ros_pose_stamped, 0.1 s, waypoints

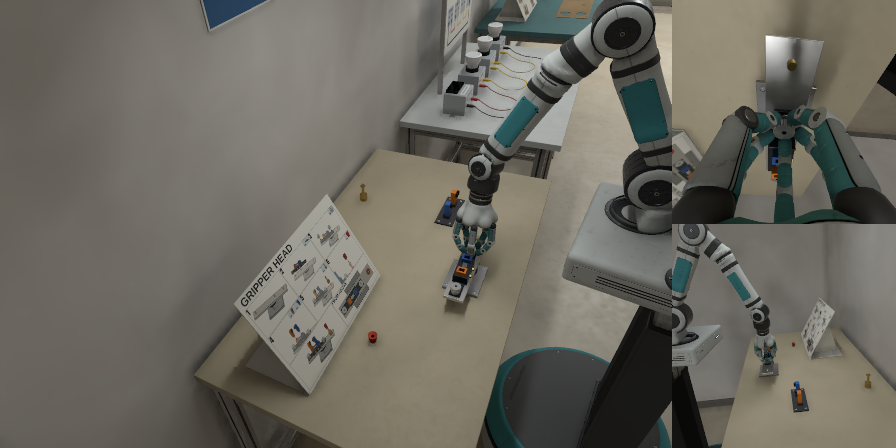R 407 121 91, -2 19 -98, -75 64 14, 24, tips 0 -19 147, 19 -6 147, 12 16 148, -11 17 147, -19 -6 148. Base. Camera 113 1067 1004, 49 -59 -64, -82 -57 -9
pose: {position: {x: 0.4072, y: 0.1208, z: 0.0907}, orientation: {x: -0.413, y: 0.906, z: 0.092, w: 0.029}}
gripper: {position: 0.0240}
thumb: {thumb_x: 0.0000, thumb_y: -0.0193, thumb_z: 0.1473}
index: {index_x: 0.0190, index_y: -0.0065, index_z: 0.1473}
middle: {middle_x: 0.0123, middle_y: 0.0163, middle_z: 0.1478}
ring: {ring_x: -0.0108, ring_y: 0.0172, ring_z: 0.1473}
little: {little_x: -0.0192, little_y: -0.0055, little_z: 0.1479}
base: {forward: 0.0000, left: 0.0000, turn_left: 0.000}

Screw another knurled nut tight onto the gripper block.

pose: {position: {x: 0.4063, y: 0.1212, z: 0.0895}, orientation: {x: -0.097, y: 0.991, z: 0.097, w: -0.003}}
gripper: {position: 0.0076}
thumb: {thumb_x: 0.0000, thumb_y: -0.0077, thumb_z: 0.1405}
index: {index_x: 0.0053, index_y: -0.0009, index_z: 0.1382}
middle: {middle_x: 0.0019, middle_y: 0.0029, middle_z: 0.1376}
ring: {ring_x: -0.0036, ring_y: 0.0031, ring_z: 0.1379}
little: {little_x: -0.0014, little_y: -0.0017, little_z: 0.1373}
base: {forward: -0.0006, left: 0.0002, turn_left: 0.000}
